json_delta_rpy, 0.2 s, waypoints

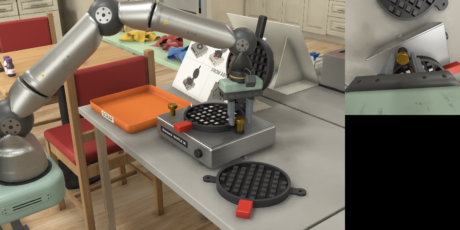R 589 -310 112, 0 0 -100, -93 36 0, 39. Camera -157 -1135 607, 49 78 -40, 83 -55 -4

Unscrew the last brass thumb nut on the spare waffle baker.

{"arm": {"position": {"x": 0.1, "y": 0.2, "z": 0.0}, "rotation": {"roll": 0.0, "pitch": 0.0, "yaw": -13.7}}}
